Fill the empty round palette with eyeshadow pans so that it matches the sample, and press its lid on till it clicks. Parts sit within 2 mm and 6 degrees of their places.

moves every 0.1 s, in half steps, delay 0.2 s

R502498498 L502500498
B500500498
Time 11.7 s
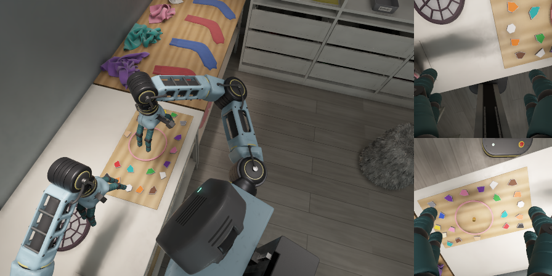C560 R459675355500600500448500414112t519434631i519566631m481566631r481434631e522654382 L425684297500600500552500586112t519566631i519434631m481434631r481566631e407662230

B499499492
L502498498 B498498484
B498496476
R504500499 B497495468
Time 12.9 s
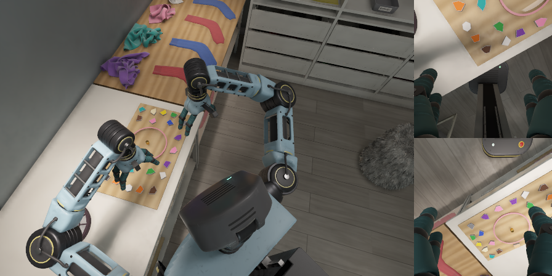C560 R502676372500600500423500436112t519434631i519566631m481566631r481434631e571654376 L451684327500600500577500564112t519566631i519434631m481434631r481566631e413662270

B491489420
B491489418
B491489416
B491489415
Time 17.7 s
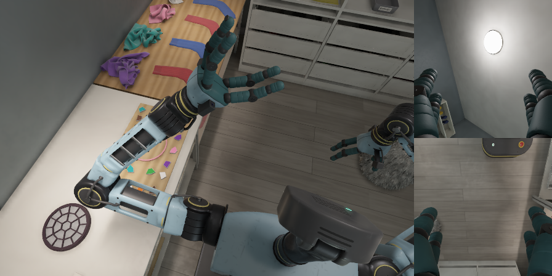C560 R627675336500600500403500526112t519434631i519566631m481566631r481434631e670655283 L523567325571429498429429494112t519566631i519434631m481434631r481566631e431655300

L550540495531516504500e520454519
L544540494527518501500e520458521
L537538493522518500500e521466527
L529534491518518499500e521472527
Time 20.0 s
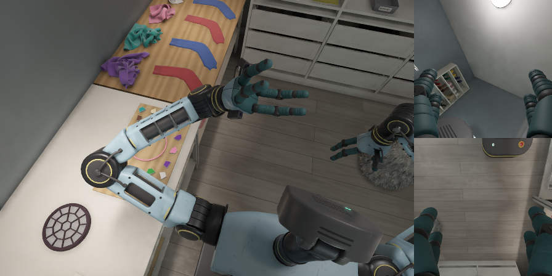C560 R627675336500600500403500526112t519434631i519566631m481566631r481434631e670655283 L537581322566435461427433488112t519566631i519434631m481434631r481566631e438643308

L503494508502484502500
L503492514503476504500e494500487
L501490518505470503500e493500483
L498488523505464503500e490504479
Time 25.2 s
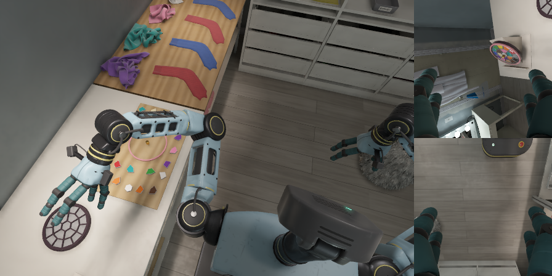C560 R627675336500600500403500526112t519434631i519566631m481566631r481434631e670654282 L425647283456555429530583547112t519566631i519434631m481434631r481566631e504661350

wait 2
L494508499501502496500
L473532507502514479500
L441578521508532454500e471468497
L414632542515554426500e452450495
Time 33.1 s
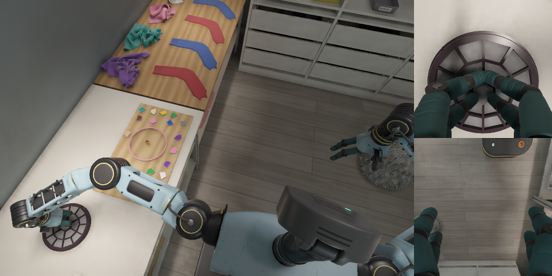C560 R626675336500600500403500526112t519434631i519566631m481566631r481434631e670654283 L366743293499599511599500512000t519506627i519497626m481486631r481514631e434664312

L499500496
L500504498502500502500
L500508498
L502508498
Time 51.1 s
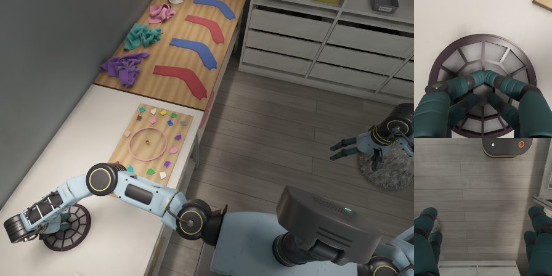C560 R626675336500600500403500526112t519434631i519566631m481566631r481434631e670654283 L366742292498596527599499512000t519506627i519497626m481486631r481514631e432665308

hold
L502504498
L502508498
L502510498
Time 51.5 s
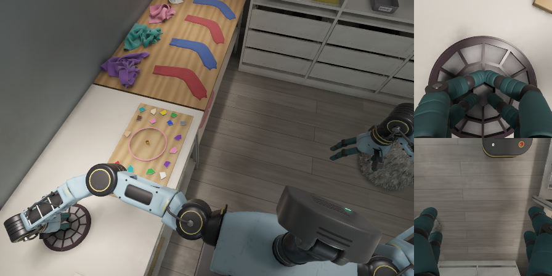C560 R626675336500600500403500526112t519434631i519566631m481566631r481434631e670654283 L366742292498596527599498512000t519506627i519497626m481486631r481514631e432665308

L502508498
hold
hold
hold
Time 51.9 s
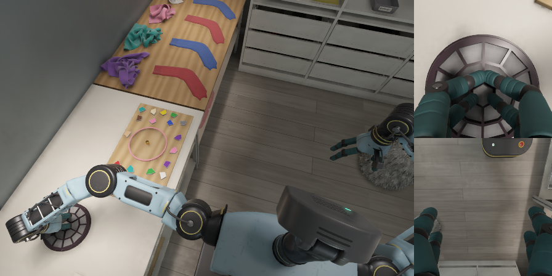C560 R626675336500600500403500526112t519434631i519566631m481566631r481434631e670654283 L366744292498596527599498512000t519506627i519497626m481486631r481514631e432666307

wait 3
Lt500479487i500530476m500542468r500458468
Lt500490494i500517489m500529482r500470482
Lt500508502i500493502m500505497r500495497
Lt500518504i500479505m500489500r500511500
Lt500517504i500478505m500487501r500513501
Lt500512502m500486501r500514501
Li500492501m500494501r500506501
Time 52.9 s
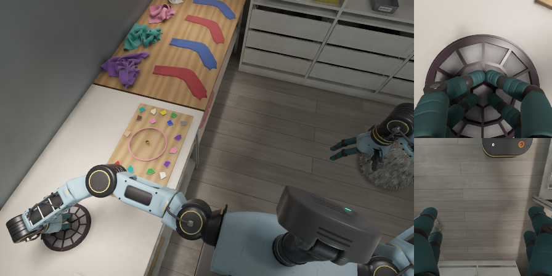C560 R626675336500600500403500526112t519434631i519566631m481566631r481434631e670654283 L366744292498596527599498512015t519517630i519487629m481483630r481517630e432666307

hold
hold
L500496498r500499500
L500490498
L502480498
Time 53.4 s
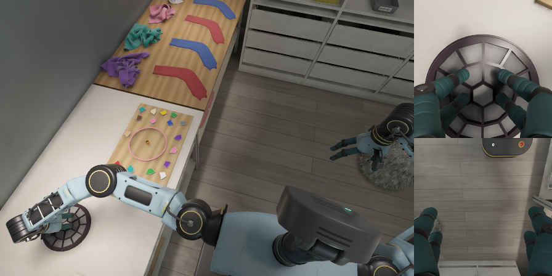C560 R626675336500600500403500526112t519434631i519566631m481566631r481434631e670654283 L366744292498596527599498512034t519525631i519475631m481474631r481526631e432666307

L504470501
L512464510498498500500
L523462524498494498500
L544466549496490499500
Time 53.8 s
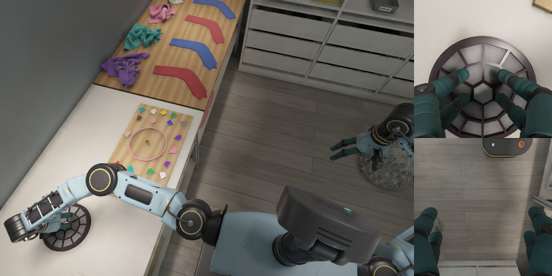C560 R626675336500600500403500526112t519434631i519566631m481566631r481434631e670654283 L366740292498596527599498512034t519525631i519475631m481474631r481526631e433664310

L562470574494486499500e556452585
L579478595492484499500
L591484607491480498500
L596492614491480498500
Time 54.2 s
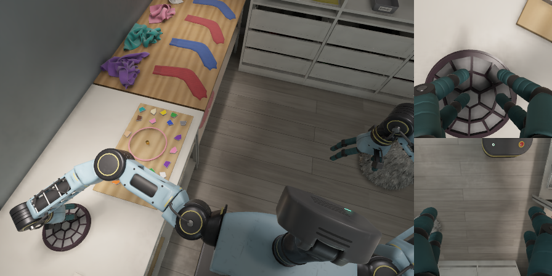C560 R626675336500600500403500526112t519434631i519566631m481566631r481434631e670654283 L374735302496597524598499519034t519525631i519475631m481474631r481525631e443657324

L597498616491480496500
L596500614491480496500
L596502614491478496500
L598506614491478496500e615492548
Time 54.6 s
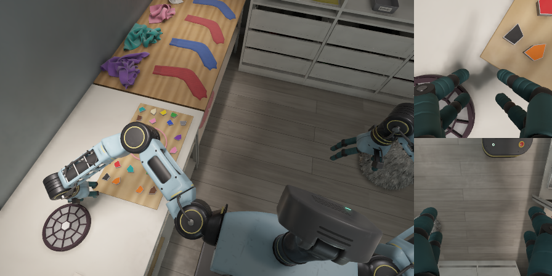C560 R626675336500600500403500526112t519434631i519566631m481566631r481434631e670654283 L390733322494598518595500531034t519525631i519475631m481474631r481525631e462651340

L596510611491480496500
L586516602493482495500
L573522586495484497500
L552528562497488496500
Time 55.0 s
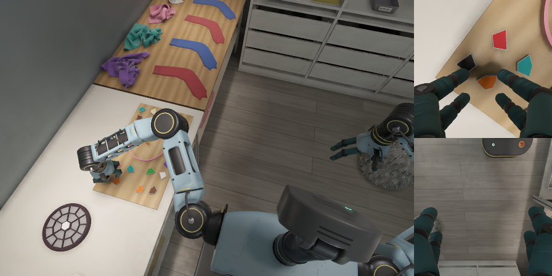C560 R627675336500600500403500526112t519434631i519566631m481566631r481434631e670654283 L407735343494599512590500544034t519525631i519475631m481474631r481525631e482651347

L534530539498492498500
L518528519
L507522507
L502512500
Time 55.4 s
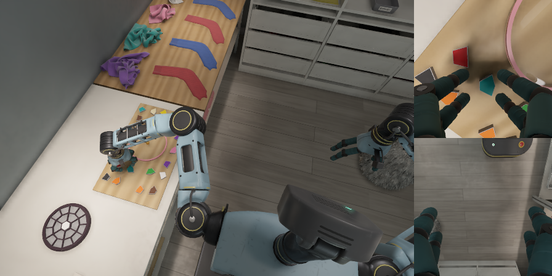C560 R627675336500600500403500526112t519434631i519566631m481566631r481434631e670654282 L416740354494599509586501550034t519525631i519475631m481474631r481525631e489655349

hold
hold
L500508498502500498500t500498500i500503500m500503500r500497500
L500518498502498498500t500495500i500505500m500506500r500494500
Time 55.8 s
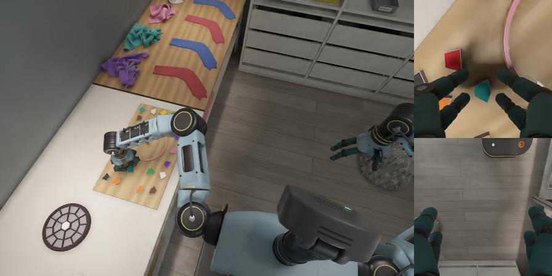C560 R626675336500600500403500526112t519434631i519566631m481566631r481434631e670654282 L416742354494599509586501550034t519525631i519475631m481474631r481525631e489656349

L499522496i500505500
L500518498t500495500i500505500m500506500r500494500
Lt500495500i500505500m500506500r500494500
Lt500495500i500505500m500506500r500494500
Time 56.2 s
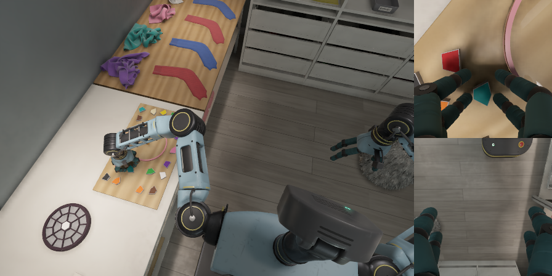C560 R626675336500600500403500526112t519434631i519566631m481566631r481434631e670654282 L416745354495599509586499551026t519521631i519479631m481479631r481521631e488657350

Lt500495500i500505500m500501500r500499500
Lt500495500i500505500m500500499r500500499
Lt500495500i500505500
Lt500500499i500501500m500504499r500496499
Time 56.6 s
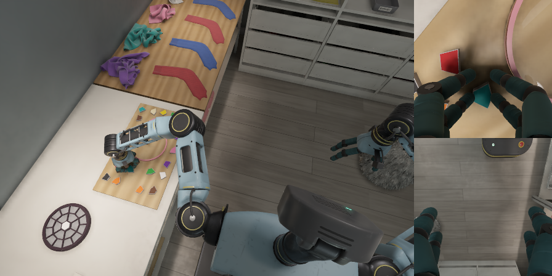C560 R627675336500600500403500526112t519434631i519566631m481566631r481434631e670654282 L416746354495599509586499551014t519515631i519485631m481481632r481519632e488657350

Lt500497498i500507497m500512497r500488497
hold
Lt500497499i500506497
L500500498t500498499i500504498m500509497r500491497
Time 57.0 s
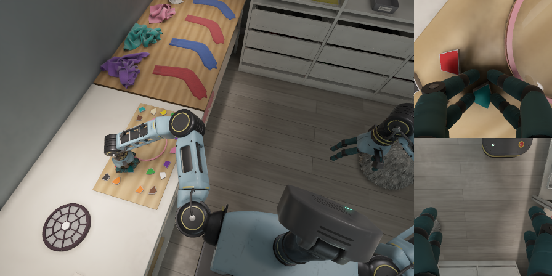C560 R627675336500600500403500526112t519434631i519566631m481566631r481434631e670654282 L416746354495599509586499551003t519511629i519491629m481484631r481515631e488657350

L500498498t500497499i500504498m500508497r500492497
L500492498i500504499m500510497r500491497
L500480498t500497499i500504498m500511496r500489496
L499468496t500497499i500505498m500512495r500488495e504482497
L492460487500496500500t500496498i500506497m500513494r500487494e495476495
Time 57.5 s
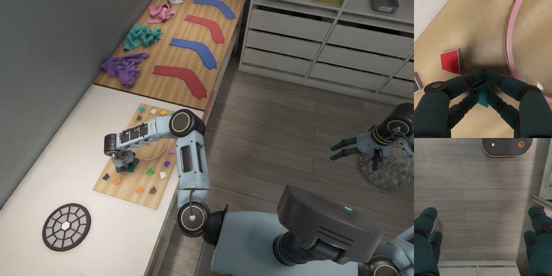C560 R626675336500600500403500526112t519434631i519566631m481566631r481434631e670654282 L416745354495599509586499551000t519508629i519495628m481486630r481513630e488657350

L479456473500492500500t500495498i500507497m500514494r500485494
L454458447500484500500t500495498i500508496m500516493r500484493
L431462423500476500500t500494497i500509495m500517492r500483492
L408472399500468500500t500493497i500510495m500518492r500482491
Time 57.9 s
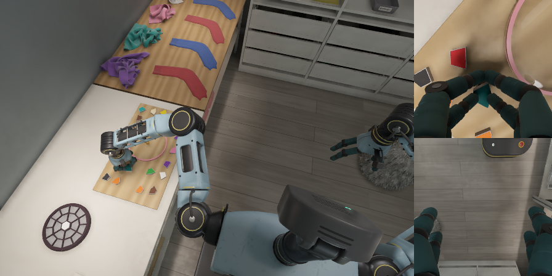C560 R627675336500600500403500526112t519434631i519566631m481566631r481434631e670654282 L414738351495599509584499554000t519508628i519495628m481486630r481513631e486653348

L395480383500462500500i500511494m500519491r500480491
L390490376500460500500t500492497i500512494m500520490r500479490e391514461
L389496374498460500500t500491496i500513493m500522489r500478489e387518450
L389502372498460502500i500514492m500523488r500477488
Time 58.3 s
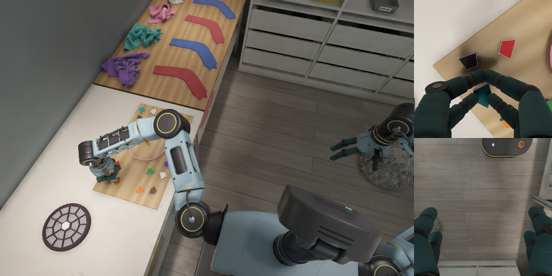C560 R626675336500600500403500526112t519434631i519566631m481566631r481434631e670654282 L397733334494599508572499569000t519507628i519496627m481486630r481513631e469654344

L391506374498460502500t500490495i500515491m500524488r500476487
L399514382501462504500t500489494i500516490m500525486r500475486
L412522396501468504500i500517490m500526486r500474486
L435530422501476504500t500488494i500518489m500527485r500473485
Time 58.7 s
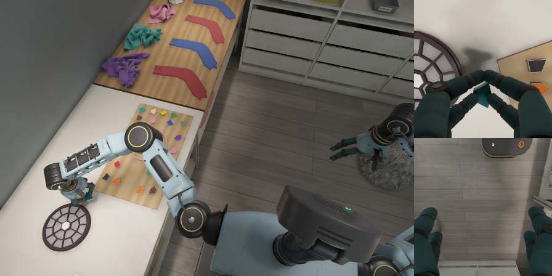C560 R626675336500600500403500526112t519434631i519566631m481566631r481434631e670654282 L377734311493600505552499585000t519507628i519496627m481486630r481513631e449659331

L456534449500484502500t500488493i500519488m500528484r500472483
L477532476t500487493i500520487m500529483r500471483
L490524492t500486492i500521486m500530482r500470481
L500514498i500522485m500531481r500469480
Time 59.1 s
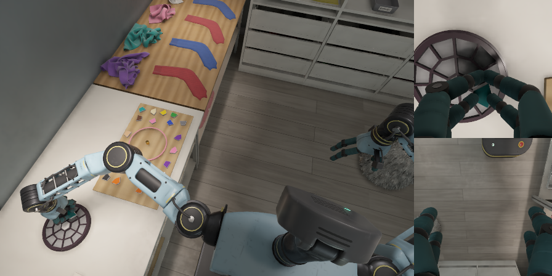C560 R626675336500600500403500526112t519434631i519566631m481566631r481434631e670654283 L366739298492600504540499592000t519506628i519496627m481486630r481513630e439664321

Lt500485491i500523484m500532480r500468479
Lt500484491i500524484m500533479r500467479
Li500525483m500534478r500466478
Lt500483490i500525482m500535477r500465477
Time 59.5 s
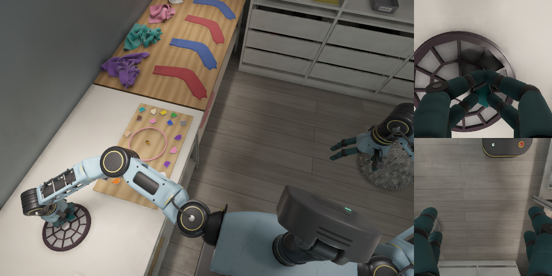C560 R626675336500600500403500526112t519434631i519566631m481566631r481434631e670654283 L366742298491599504539500592000t519506628i519496627m481486630r481513631e439665321

Lt500482489i500526481m500536476r500464475
Li500527480m500537475r500463474
Lt500481488i500528479m500537474r500462473
L499500496500500502500i500529478m500538473r500462472
Lt500480487i500529477m500539472r500461471
L499502496t500479487i500530476m500540471r500460470
L502504498t500479486i500531475m500541469r500459469
L502506498t500478486i500531474m500541469r500459468
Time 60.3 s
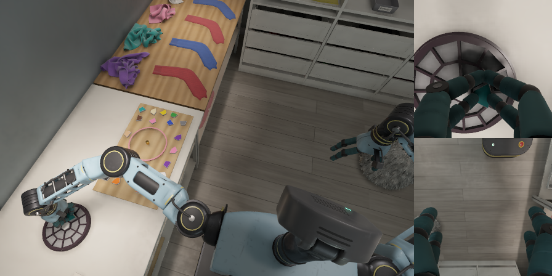C560 R626675336500600500403500526112t519434631i519566631m481566631r481434631e670654283 L365742298490599504539500592000t519506628i519497627m481487630r481513631e439665321

L502508498t500478485m500541467r500458467
L500508498m500541467
L500508498m500541467
Lm500541468
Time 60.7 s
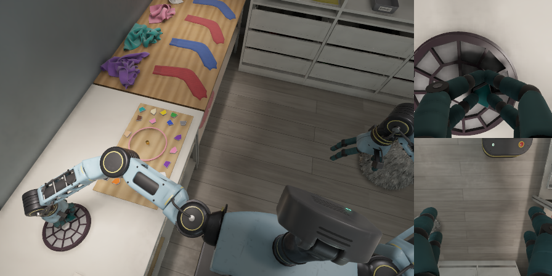C560 R626675336500600500403500526112t519434631i519566631m481566631r481434631e670654283 L365744298490599504539500592000t519506627i519497627m481487630r481513631e439665320

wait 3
Lt500481488i500529477m500539472r500461471
Lt500493496i500513491m500524487r500476486
Lt500511502i500489502m500500498r500501498
Lt500519503i500478504m500488500r500512500
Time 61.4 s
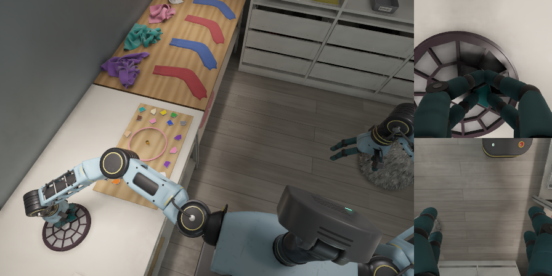C560 R626675336500600500403500526112t519434631i519566631m481566631r481434631e670654283 L365745298490599504539500592000t519506628i519497627m481487630r481513631e439666320

Lt500517503m500486501r500514501
L502498500
Lm500490502r500505501
L501498496m500490502
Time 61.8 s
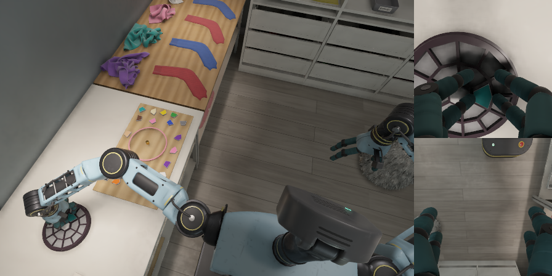C560 R626675336500600500403500526112t519434631i519566631m481566631r481434631e670654283 L365745298490599504539500592031t519524631i519477631m481481629r481525631e439666320

Lm500490502
L501496496m500489502
L502490498m500490502
L500480498
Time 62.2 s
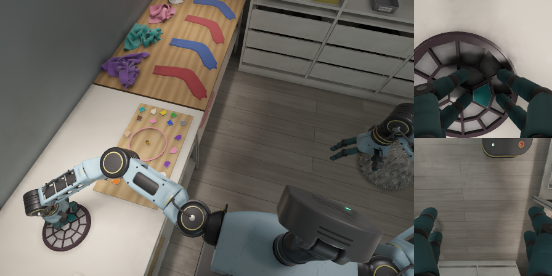C560 R626675336500600500403500526112t519434631i519566631m481566631r481434631e670654283 L365744298490599504539500592034t519525631i519475631m481474631r481526631e439665320

L505470503500502500500m500501500
L516464511500508500500m500505499
L538462528500518500500m500506499
L562464550500530500500e551466558
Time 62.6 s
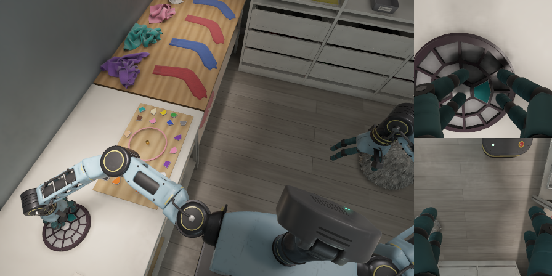C560 R626675336500600500403500526112t519434631i519566631m481566631r481434631e670654283 L366740299490599504541500591034t519525631i519475631m481471632r481526631e440664322

L586470572500542500500e572458570
L606478588500552500500
L620486598500560498500
L627494603500564498500
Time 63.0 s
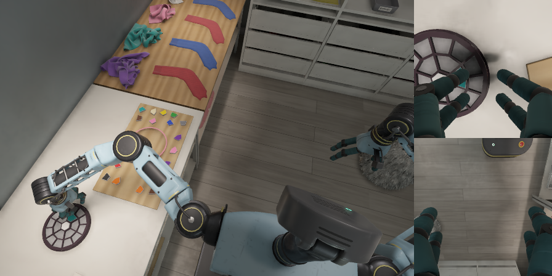C560 R626675336500600500403500526112t519434631i519566631m481566631r481434631e670654283 L379735310490599507561501580034t519525631i519475631m481474631r481526631e452657334

L629498602499564496500
L629500602499564496500e615468542
L631500602499564496500e620468531
L631500602500564498500e620472521
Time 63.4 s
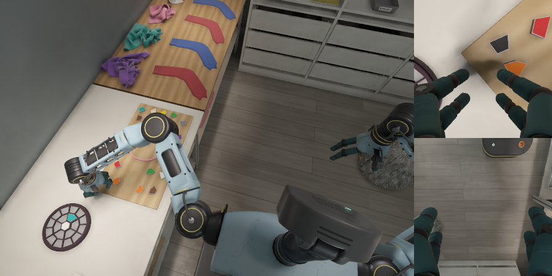C560 R626675336500600500403500526112t519434631i519566631m481566631r481434631e670654283 L402734329493599510586501551034t519525631i519475631m481474631r481526631e473651345

L630498600500564498500e622478512
L630498598500564498500e618482503
L630500598499564496500e611484494
L632500598499564496500
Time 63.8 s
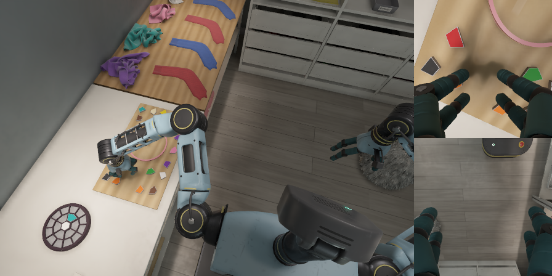C560 R627675336500600500403500526112t519434631i519566631m481566631r481434631e670654283 L425734347497599511599502514034t519525631i519475631m481474631r481526631e495647348

L630502596500564498500
L630504596500564498500
L624510591500562498500
L615516583500556498500e563508480
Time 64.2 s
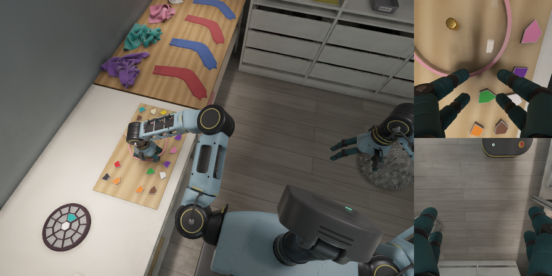C560 R627675336500600500403500526112t519434631i519566631m481566631r481434631e670654282 L448734365502599510597501475034t519525631i519475631m481474631r481526631e514646345

L595524566500546498500
L568530549502534498500
L540530529502522498500
L519528513
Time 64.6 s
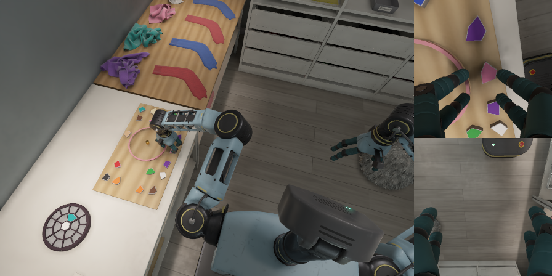C560 R627675336500600500403500526112t519434631i519566631m481566631r481434631e670654282 L465738378505600508585501447034t519525631i519475631m481474631r481526631e523648342

L507520503
hold
L500504498
hold
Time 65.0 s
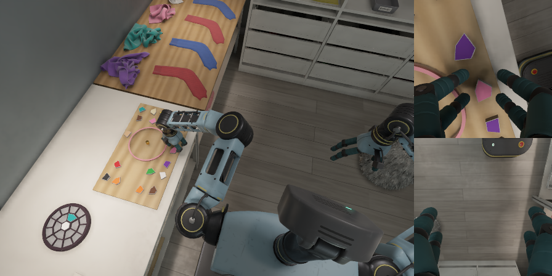C560 R627675336500600500403500526112t519434631i519566631m481566631r481434631e670654282 L468742380506599509582500443034t519525631i519475631m481474631r481526631e524650343

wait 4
L498500498
hold
hold
hold
L499510496t500496500i500504500m500505500r500495500
L501518496500502500500
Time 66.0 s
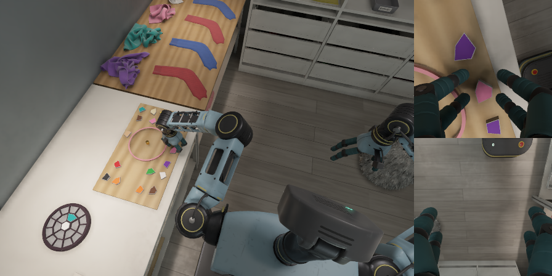C560 R627675336500600500403500526112t519434631i519566631m481566631r481434631e670654282 L468742380506599509582500443034t519525631i519475631m481474631r481526631e523651343

L501522496t500496500i500504500m500505500r500495500
L500516498t500496500i500504500m500505500r500495500
Lt500496500i500504500m500505500r500495500
Lt500496500i500504500m500505500r500495500
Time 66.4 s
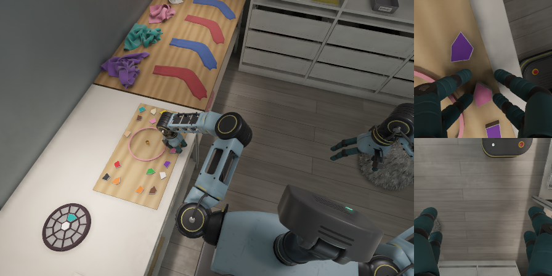C560 R627675336500600500403500526112t519434631i519566631m481566631r481434631e670654282 L468745379506599509582500443025t519520631i519479631m481480631r481520631e523652343

Lt500496500i500504500m500499500r500499500
L500502498t500496501i500504501m500499500
Lt500496500i500504500r500500499
Lt500495500i500505500
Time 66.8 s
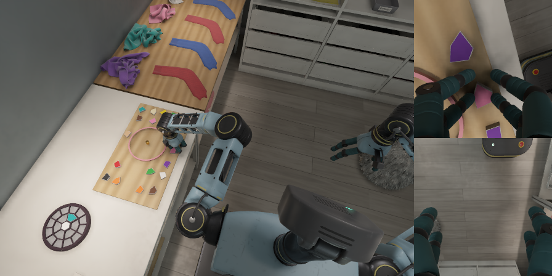C560 R627675336500600500403500526112t519434631i519566631m481566631r481434631e670654282 L468746379506599509582500443016t519515631i519484631m481481631r481519632e523653343

Lt500498500i500503500m500501500r500499500
Lt500495498i500508497m500509497r500490497
hold
L498498498t500496498i500507497m500510497r500490497
